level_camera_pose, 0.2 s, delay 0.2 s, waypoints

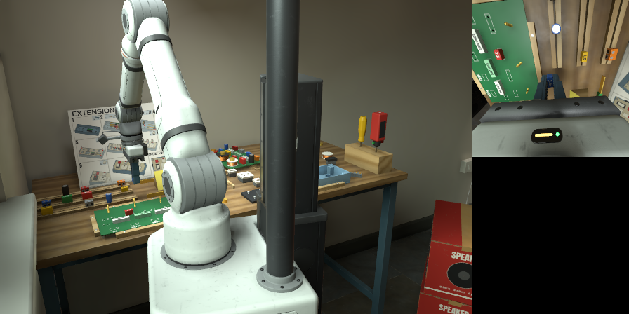R -339 463 1207, 0 100 -1, -43 0 90, 11. Base. Camera 544, -1 31 95, 100 2 0
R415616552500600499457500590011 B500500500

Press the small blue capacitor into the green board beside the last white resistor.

R436617538501600500457501590000 B501500500
